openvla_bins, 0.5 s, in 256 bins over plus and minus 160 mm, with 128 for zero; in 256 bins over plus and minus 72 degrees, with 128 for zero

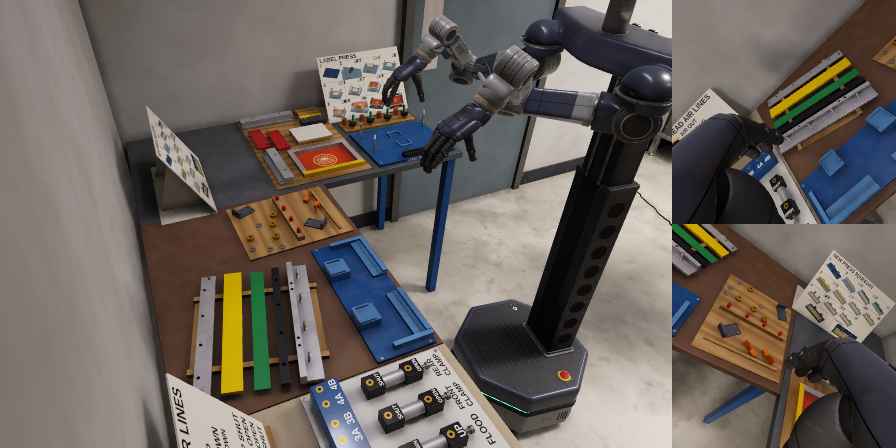R 221 -396 1578, 1 80 60, -97 15 -18, 96, tips 15 -12 123, 21 106 124, 4 106 125, -13 107 122, -28 104 102. L 258 -146 1121, 1 80 60, 97 -15 18, 96, tips 15 12 123, 21 -106 124, 4 -106 125, -13 -107 122, -28 -104 102. Base. Camera 1014, -1 -80 -60

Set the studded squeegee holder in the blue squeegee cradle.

128 128 128 128 128 128 255 128 128 128 128 128 128 128 128 128 128 128 128 128 128 128 129 128 128 128 128 128 255 128 128 128 128 128 128 128 128 128 128 128 128 128 128 128 145 123 131
